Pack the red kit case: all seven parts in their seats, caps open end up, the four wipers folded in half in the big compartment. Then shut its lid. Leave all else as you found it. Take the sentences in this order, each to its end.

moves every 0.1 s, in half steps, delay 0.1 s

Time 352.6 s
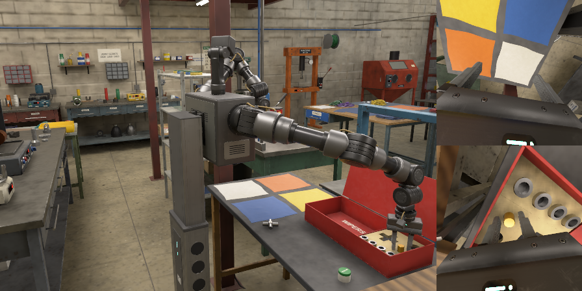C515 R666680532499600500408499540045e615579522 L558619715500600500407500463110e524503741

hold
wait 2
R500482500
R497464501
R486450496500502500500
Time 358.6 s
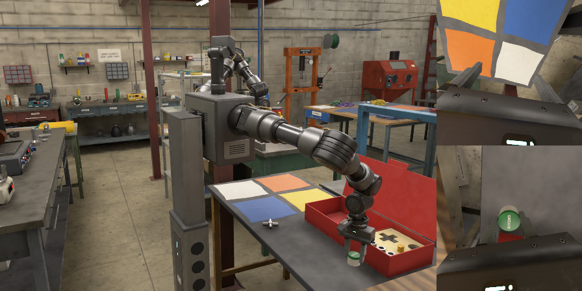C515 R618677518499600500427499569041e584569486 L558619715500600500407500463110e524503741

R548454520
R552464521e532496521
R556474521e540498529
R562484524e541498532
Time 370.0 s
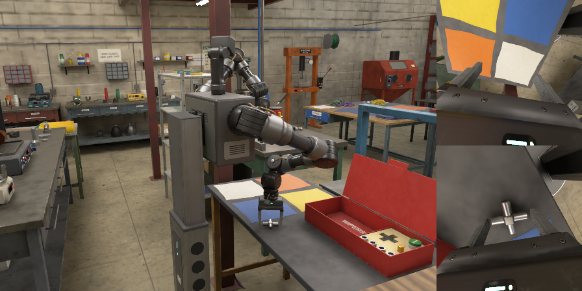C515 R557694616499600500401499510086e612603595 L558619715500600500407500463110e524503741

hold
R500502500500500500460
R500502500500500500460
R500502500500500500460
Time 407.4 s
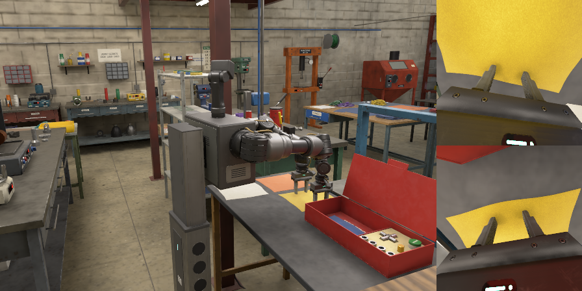C515 R632696670500600500406500467055e612600618 L617696715500600500405500468055e562597717

R500506500500500500490 L500506500500500500490
R502506501500500500490 L500506500500500500490
R502506501500500500490 L500506500500500500490
R502506501500500500490 L500506500497500501490
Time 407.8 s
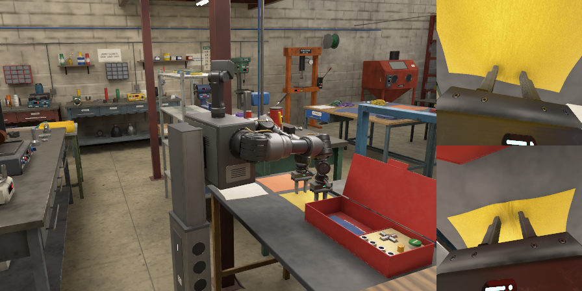C515 R632696670500600500406500467037e612600618 L617696715500600501405500468046e562597717

R502506501500500500490 L500506500497500501490
R502506501500500500490 L502506501500500500490
R502506501500500500490 L500506500500500500490
R500506500500500500491 L500506500500500500490
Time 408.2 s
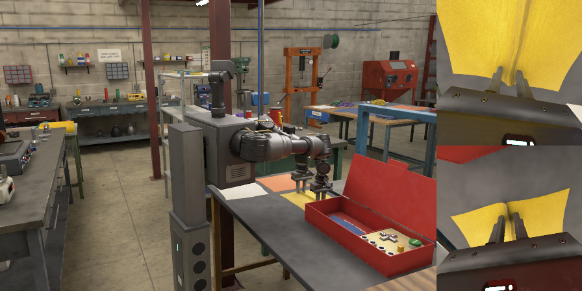C515 R632696670500600500405500467019e612600619 L617696715500600500405500468027e562597717

R500506500500500500492 L500506500499500502490
R502506501500500500495 L500506500499500502491
R502506501 L500506500500500500492
L498506499
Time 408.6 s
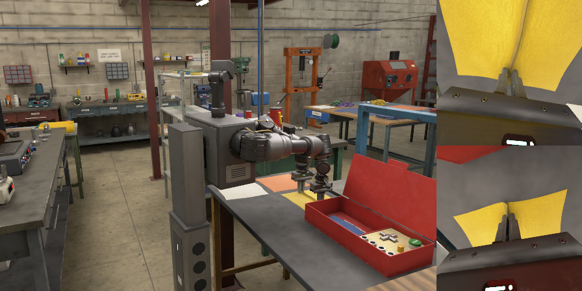C515 R632696670500600500405500467003e612600619 L617696715500600500405500468008e562597717

hold
L500506500499500502495
hold
hold
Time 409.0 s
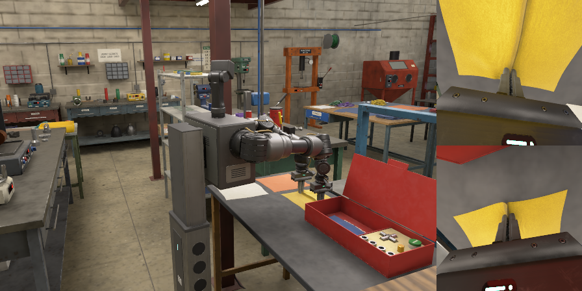C515 R632696670500600500405500467003e612600619 L617696715500600500405500468002e562597717

hold
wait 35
R502492501 L500492500
R502478501 L500478500498502499500
R500458500 L500456500
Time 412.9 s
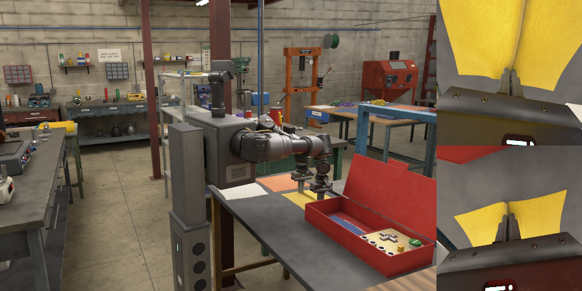C515 R632695670500600500405500467003e612600618 L617695715500600500405500468002e562596717

R496444498 L498442499500500500500
R497436497 L496436498
R499436497 L496438498
R499438497501500498500e512444488 L496440500500498500500
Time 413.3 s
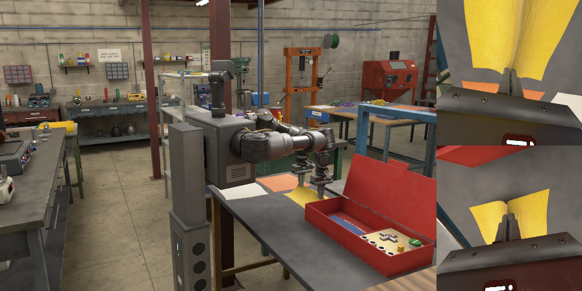C515 R632684670500600500405500467003e615593616 L616684715501600500405501468002e561588721

R498440499501498498500e509438489 L494438499501498498500
R495440498501496498500 L491438496501498498500
R495438498501496498500 L487438494501496498500
R494440495502496496500e503448484 L485440493501494498500
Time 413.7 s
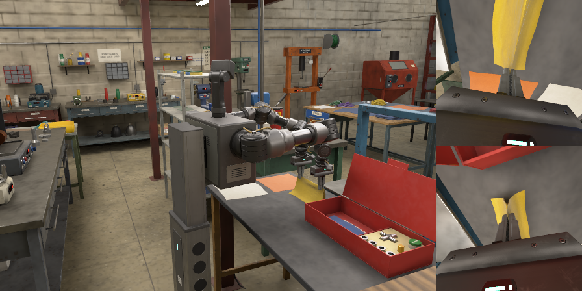C515 R631671669502600501406502466003e616582613 L615671714502600500406502467002e558578725

R496440494502496496500e500440485 L485440493502494496500
R494442495499494497500 L484442493502494496500
R491440496499494497500 L482442492502494496500
R488444492502492496500e498448481 L478446490501494498500
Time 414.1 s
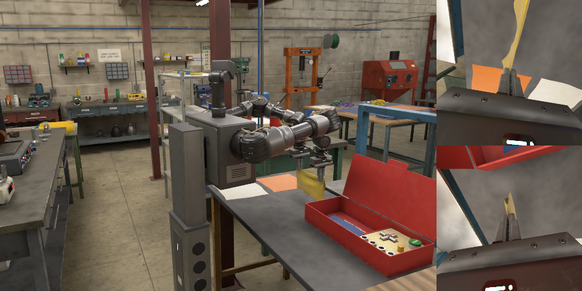C515 R630659669504600502407504463003e617571610 L612659713504600502407505463002e554569729

R487446490502492496500e495444482 L475446487501494498500
R486448487502492496500e494448484 L472446485501492498500
R483450488501492498500 L471448482502490496500
R485456489501492498500 L474456486501492498500e481464509
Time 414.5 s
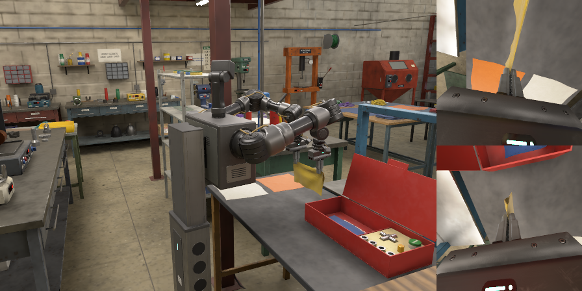C515 R628648667507600503410508458003e616561607 L607648710506600503409507458002e550561733

R487464490501492498500 L475464487501492498500e482458501
R490474493501494498500 L481474489e486464498
R494480495 L485482493500496500500
L493490497500498500500
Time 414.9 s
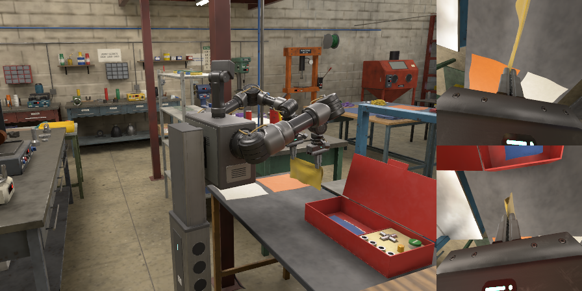C515 R625641665508600505412509453003e615555603 L602641707508600504412509454002e546553734

R498498499
hold
hold
hold
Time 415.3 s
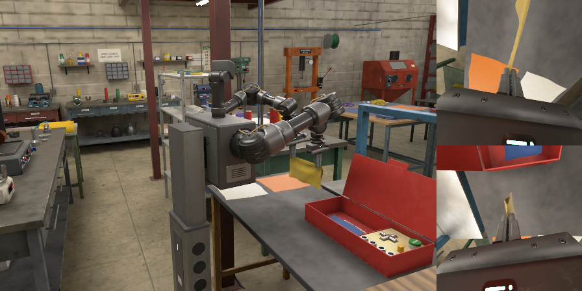C515 R625640665508600504412509453003e615554603 L602640707508600504412509454002e546552734

hold
B500500494
B500500481
B500500464
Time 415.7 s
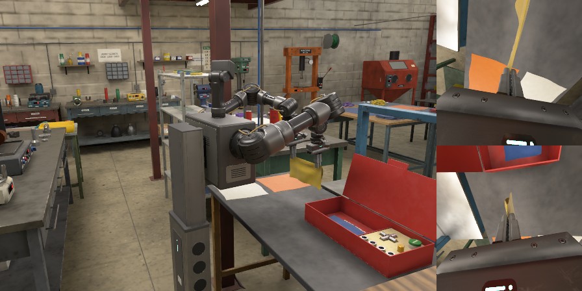C515 R625640664508600504412509454003e615554602 L603640706508600503411509454002e546552733

R503500493 L502500495 B500500450
B500500439
L502498495502500501500 B500500432
R499498497 B500500427
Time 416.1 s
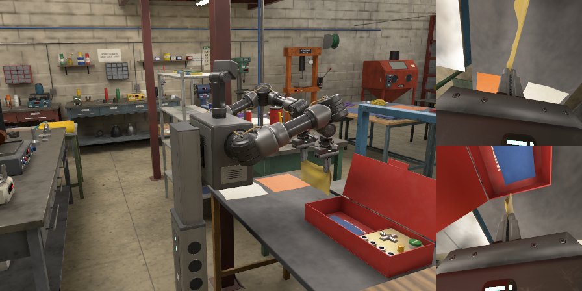C515 R631640641508600503406509468003e612554585 L616640687508600502405509469002e562552725

R498498499 B500500428
L497500501 B500500433
B500500440
B500500451
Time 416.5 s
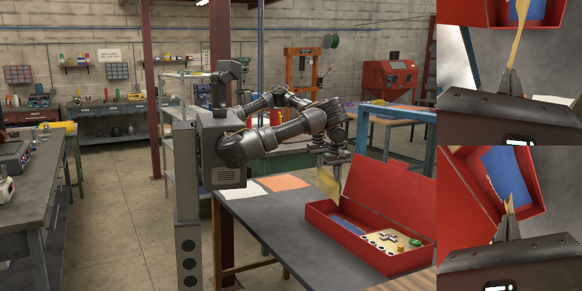C515 R633640611509600501401509488003e603554560 L627640659509600501401509489002e583552706

R499500502 B500500466
L498500505 B500500483
R499498506
L499500508
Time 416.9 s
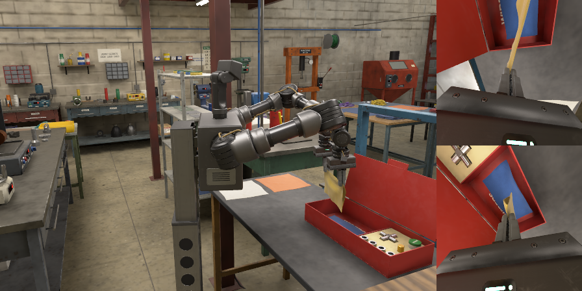C515 R632640599509600501400509497003e596554548 L630640647509600501400509497002e592552696

R500500504
hold
hold
hold
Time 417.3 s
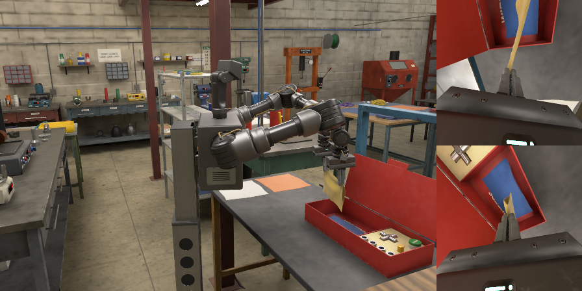C515 R632640600509600501400509497003e597554548 L630640648509600500400509497002e592552696

hold
hold
hold
hold
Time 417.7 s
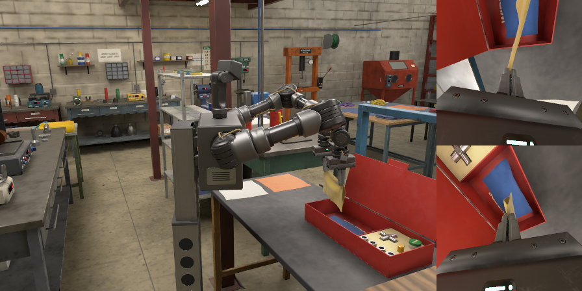C515 R632640600509600501400509497003e597554548 L630640648509600500400509497002e592552696

hold
hold
R509500491501496498500 L502500490501496498500
R520500480500492496500 L506500481502492496500
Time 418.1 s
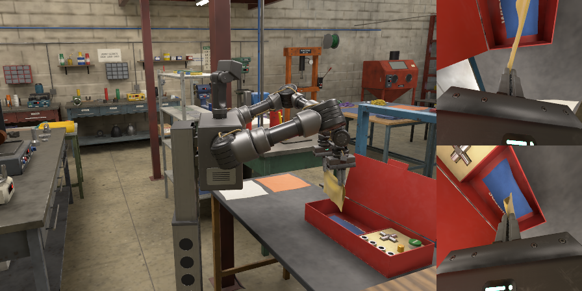C515 R632640600509600501400509496003e597554548 L630640648509600500400509497002e592552696

R534500469501488494500 L512500468500488496500
R543498464501484494500 L516500459501484494500
R550500463501482492500 L519500458501482492500
R553500467501482492500 L522500462501482492500
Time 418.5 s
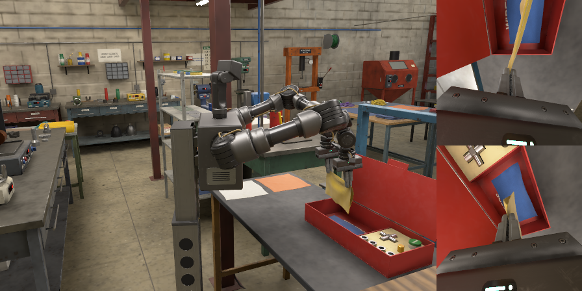C515 R639640594513599502402513487003e596554545 L633640641512599502402512487002e593553691

R554500472501482492500 L525500465501482492500
R555502477501482489500 L527502470502484490500
R556506484502484490500 L530508477502484490500
R555512490502486490500 L532514484502484490500
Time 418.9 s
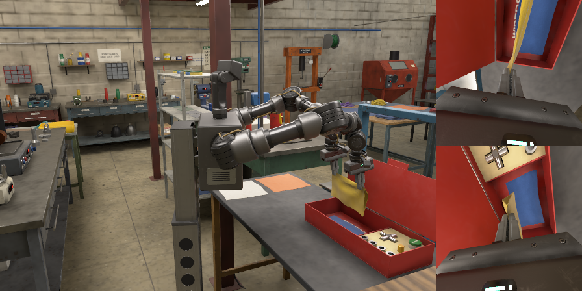C515 R651641588518598505405519475003e597556542 L638641634518598505405518476002e594554681

R554520496502486490500 L534522489502486490500
R553530500502488490500 L534528493502488490500
R545538503501492494500 L530536496501492494500
R537544506502494496500 L529544500502494496500
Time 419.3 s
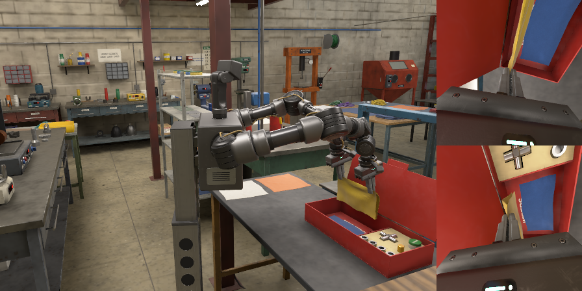C515 R662646588523597509409525467003e598561543 L645645632523597508409524467002e595559674

R526550505 L523550504
R518554504 L518552504
R512550503e506528516 L512550503
R507540503e504522511 L507542503
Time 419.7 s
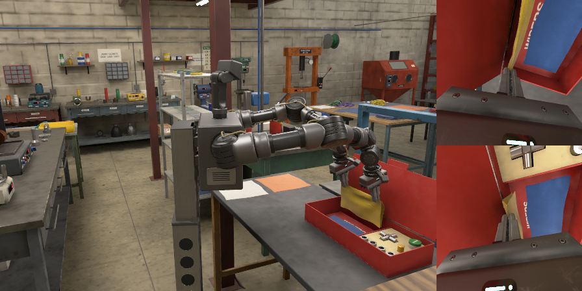C515 R667657589524597510410526465003e601570549 L650657633523597510410525466002e597568670

R503532503 L503532503
R500522500 L500522500
R500512500 L500512500499500497500
hold
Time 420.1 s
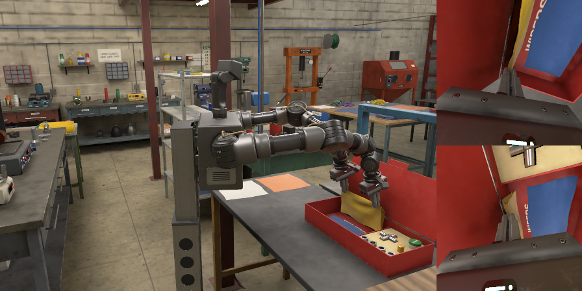C515 R667662589524597510410526465003e601573550 L650662633524597509410525466002e597571670

hold
L498498499
hold
hold
L500500500
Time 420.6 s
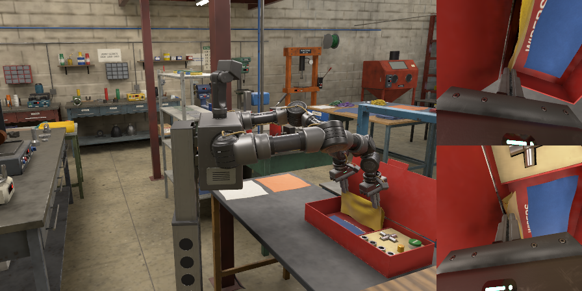C515 R667662589524597510410526465003e601574550 L650662633524597509410526466002e597572670

R496504498 L498504499
R493512497 L494512499
R485520495 L486520496
R477524492 L477524492499500502500
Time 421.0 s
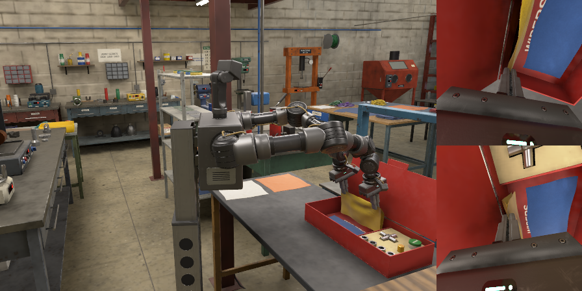C515 R667664589524597510410526465003e602574549 L649664633524597509410526466002e598572670

R472524489 L470524489
R468524488498500504500 L466522487498500504500
R466524489 L466522487498500504500
R466524489498500505500 L466524489498500505500
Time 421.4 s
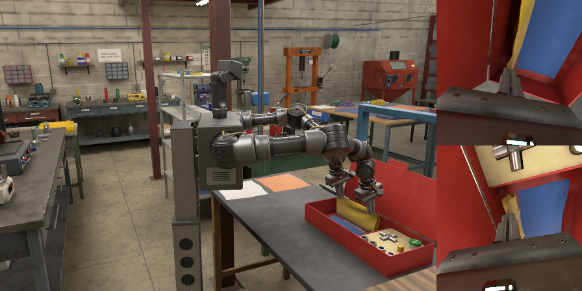C515 R661669586523597509410525465003e601576544 L643669630523597508409524465002e598575671

R467526490498500505500 L467528490
R468526488498500505500 L468528488499500506500
R468528488498500505500 L468528488499500506500
R468526488499500506500 L468526488498500505500
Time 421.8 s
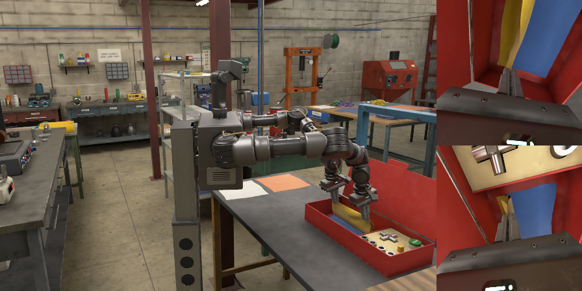C515 R654674584520598508409521465003e601578540 L637674628519598507408520465002e598578671

R468528488499500506500 L470528489498500505500
R467528490498500505500 L469528490498500505500
R468528488498500505500 L468528488498500505500
R470528489498500505500e499506493 L468526488498500505500
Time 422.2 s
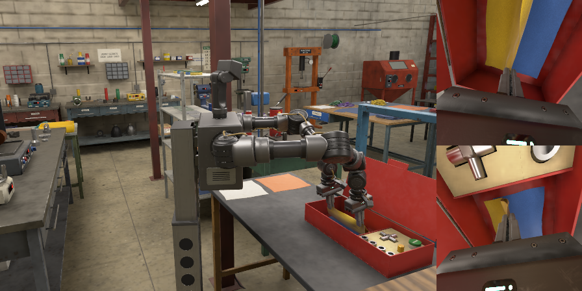C515 R648680582516599507408517465003e601580537 L630680626515599506408516465002e599582670

R470528489498500505500 L468526488
R469528490498500505500 L467528490498500505500
R471524491498500504500 L472526489
R474522490498500504500 L476524491498500505500
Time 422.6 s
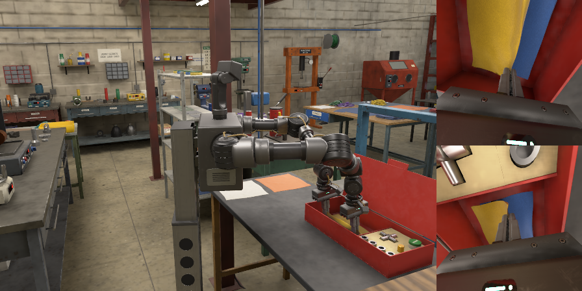C515 R642686579512599505407513465003e601582536 L624686623512599504407513465002e599586670

R479518493 L479518493
R485514493498500504500 L485512495
R490508498 L491508496499498502500
hold
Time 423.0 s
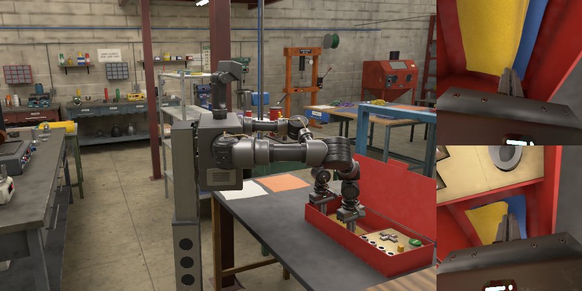C515 R638689578510599504407511465003e601585534 L620689622510599504407511465002e599589670

hold
hold
R500500500500500500522 L499500502500500500522
hold
hold
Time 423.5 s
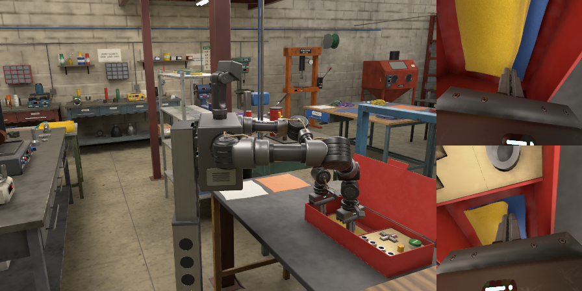C515 R638690578510599504407511465003e601585534 L620689622510599503407510464008e599590670

hold
hold
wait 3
R498484499 L498484499
R498468499 L498468499499500502500
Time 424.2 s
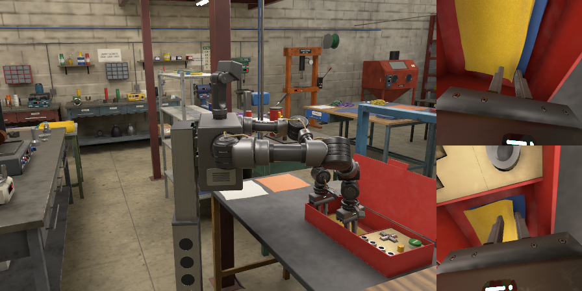C515 R638690578510599504407511465025e601585534 L620689622509599503407510464024e599590670

R498450499498500504500 L498450499498500504500
R496440498498500505500 L496440500499500506500e500452509
R496434500499500508500 L494434499499500506500
R493434501499500508500 L493434501497502507500
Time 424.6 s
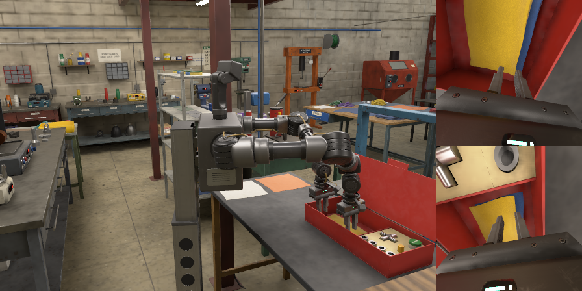C515 R637681577508600503407509464025e600579533 L620681622507600503407508464024e599583671

R491442500497500507500 L491442500497500507500
R491450500497500507500 L493450501497500507500
R493462501497500507500 L493464501499500508500
R497472501498500505500 L496472500
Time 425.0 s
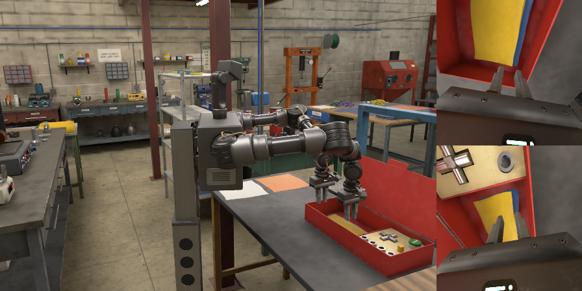C515 R636669577503600501407503464025e599571534 L618669622503600501407503464024e598575674

R497486501 L497486501
hold
hold
hold
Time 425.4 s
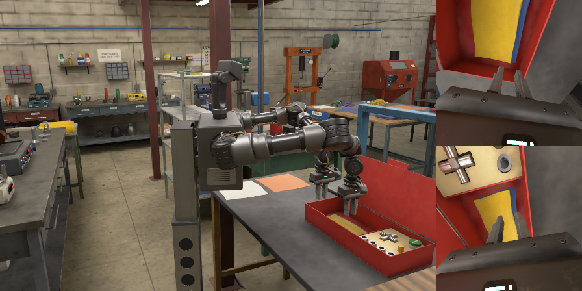C515 R635665578501600500407501464025e599568535 L618665622500600500407500464024e598573675

B500500502
B500500508
B500500517
B500500527
R500500504 B500500535
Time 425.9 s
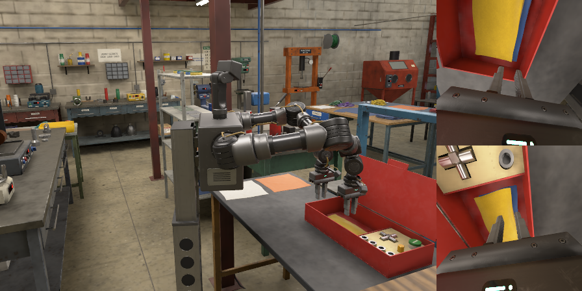C515 R636665581501600501407501462025e601568537 L617665624500600501407500462024e597573677

B500500543
B500500550
R499498502 L499498502 B500500558
B500500565
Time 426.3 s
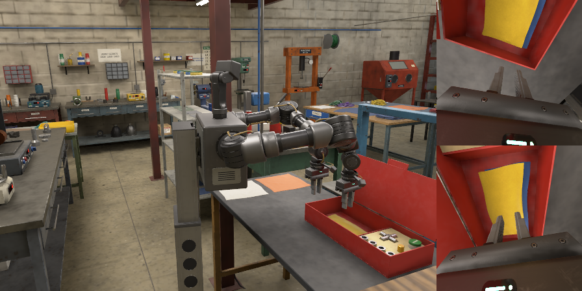C515 R639665599500600501413501451025e610568552 L616665640500600500413500451024e588573690

L498500504 B500500569
L498500504 B500500574
R499500502 B500500579
B500500581
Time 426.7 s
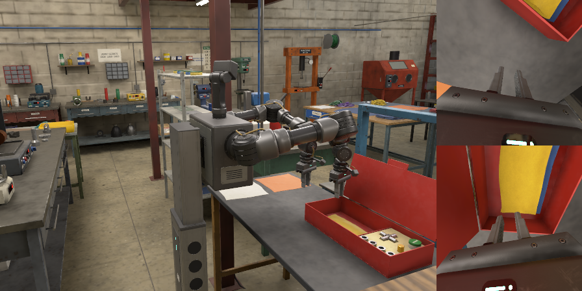C515 R640665631500600501424501434025e620568578 L608665666500600500424500435024e571573709

B500500583
B500500584
R498498499500498500500 B500500584
B500500582
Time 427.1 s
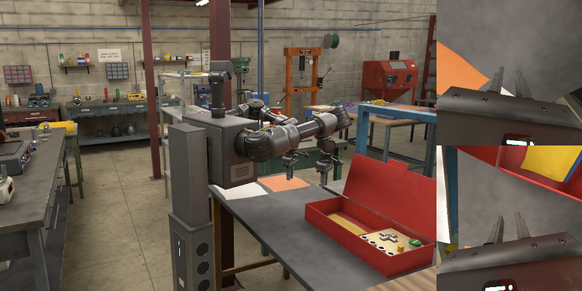C515 R631665667500600501443501418025e625569611 L592665694500600500443500418024e546573726

B500500580
B500500578
R500500500 B500500574
B500500569
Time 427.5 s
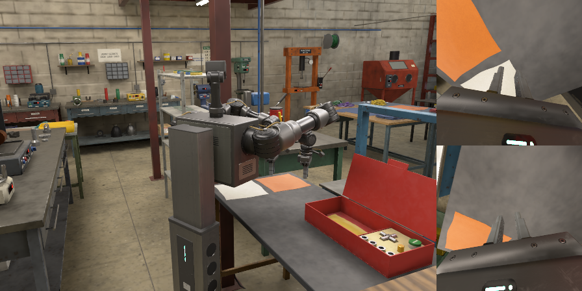C515 R615665699500600500465500406025e623568644 L571665716500600500464500407024e518573737

B500500563
R501500498 B500500556
B500500549
R502500496 B500500542
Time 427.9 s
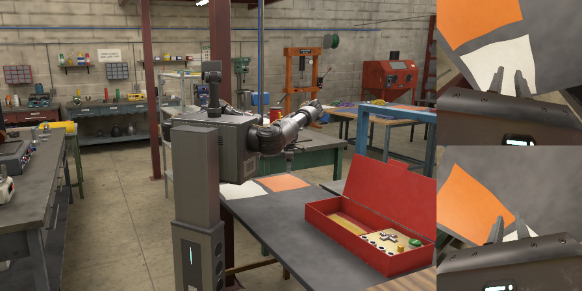C515 R597665722500600500483500401025e615568669 L550665730500600500482500402024e495573741

L503500499 B500500534
R501498498500502500500 L503500499 B500500525
B500500515
R503500497 L503500497 B500500507
